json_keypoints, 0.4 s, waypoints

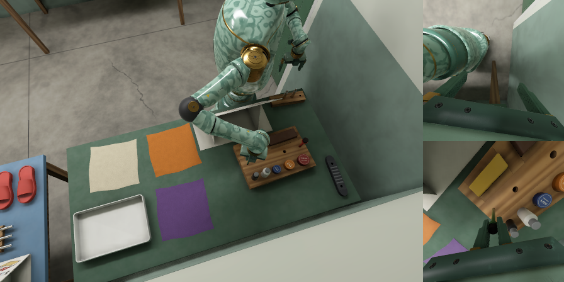R 165 -510 937, 0 1 -100, 99 11 0, 17. L 255 154 847, 0 0 -100, 93 36 0, 110. Base. Camera 106 -910 2000, -12 37 -92, 95 31 0
{"right": {"points": [166.0, -511.0, 1056.5, 147.3, -512.3, 936.6, 183.6, -508.3, 936.4]}, "left": {"points": [255.4, 153.5, 966.7, 315.8, 176.8, 846.6, 194.4, 130.3, 846.9]}, "base": [0.0, 0.0, 0.000]}

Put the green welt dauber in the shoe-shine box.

{"right": {"points": [165.7, -510.2, 1051.4, 150.9, -512.2, 931.4, 180.4, -509.0, 931.4]}, "left": {"points": [255.5, 153.6, 966.7, 315.9, 176.9, 846.6, 194.6, 130.3, 846.8]}, "base": [0.1, -0.1, 0.000]}
